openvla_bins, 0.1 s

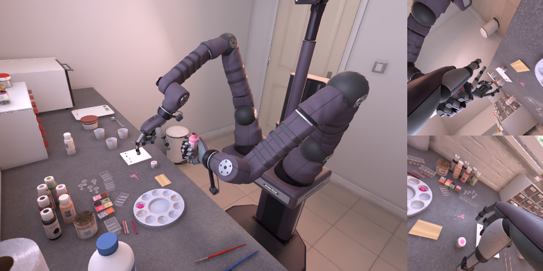R -208 59 941, -5 89 45, -93 13 -36, 73, tips 15 -19 139, 15 102 141, 6 35 80, -9 32 70, -22 32 62. L -111 60 792, -98 -7 19, -21 33 -92, 0, tips 73 -108 89, 22 -29 64, 6 -25 55, -11 -23 52, -26 -27 67. Camera 594, 5 -88 -47

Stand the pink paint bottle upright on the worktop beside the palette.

130 118 122 119 132 129 133 128 131 128 128 124 128 128 128 128 128 128 128 128 128 128 128 128 128 128 128 128 0 128 128 128 128 128 128 128 128 128 128 128 128 128 128 128
